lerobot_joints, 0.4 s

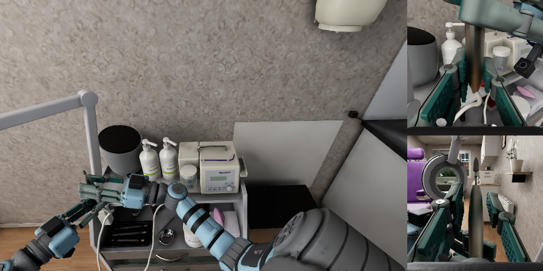R joints 15 10 85 -68 45 90, 537 -111 1025, 67 69 28, 72 -70 -1, 30. L joints 45 -12 33 85 -68 -102, 537 -116 950, 22 -98 -2, -98 -22 1, 17. Torso joints 347. Camera 80 -64 1443, 55 -59 -59, -73 -68 0
{"right_j1.pos": 15.3, "right_j2.pos": 9.8, "right_j3.pos": 85.5, "right_j4.pos": -68.1, "right_j5.pos": 45.5, "right_j6.pos": 89.6, "right_grip.pos": 25, "left_j1.pos": 44.8, "left_j2.pos": -11.7, "left_j3.pos": 32.8, "left_j4.pos": 85.0, "left_j5.pos": -67.5, "left_j6.pos": -101.6, "left_grip.pos": 14, "t1.pos": 347.3}

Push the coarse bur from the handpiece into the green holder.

{"right_j1.pos": 18.6, "right_j2.pos": 14.5, "right_j3.pos": 102.2, "right_j4.pos": -103.7, "right_j5.pos": 51.4, "right_j6.pos": 133.1, "right_grip.pos": 25, "left_j1.pos": 44.9, "left_j2.pos": -11.7, "left_j3.pos": 32.6, "left_j4.pos": 85.1, "left_j5.pos": -67.6, "left_j6.pos": -101.8, "left_grip.pos": 0, "t1.pos": 347.4}
